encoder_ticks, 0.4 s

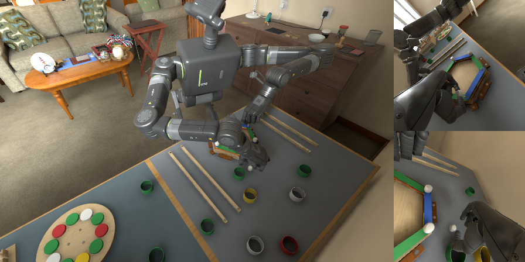R joints 95 25 -71 81 90 -67 -19, 604 -18 33, 0 0 -100, 33 94 0, 17, tips 17 25 107, 17 69 108, 6 44 74, -9 40 66, -21 39 60. L joints 118 52 -95 130 92 -52 10, 413 74 62, 1 0 -100, -35 94 0, 5, tips 18 -32 106, 18 -60 108, 7 -45 62, -10 -42 56, -22 -42 51. Torso joints 118. Base. Camera 940 -333 637, -68 20 -70, 31 95 -3
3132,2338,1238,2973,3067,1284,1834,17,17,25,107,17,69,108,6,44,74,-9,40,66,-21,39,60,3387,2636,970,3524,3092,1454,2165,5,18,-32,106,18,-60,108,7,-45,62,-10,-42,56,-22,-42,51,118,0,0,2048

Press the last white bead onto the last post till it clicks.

3097,2340,1230,2976,3046,1311,1824,17,17,24,107,17,69,108,6,43,74,-9,41,66,-21,39,60,3360,2641,952,3541,3026,1476,2184,0,18,-37,104,19,-53,105,7,-45,62,-10,-42,57,-21,-41,52,118,0,0,2048
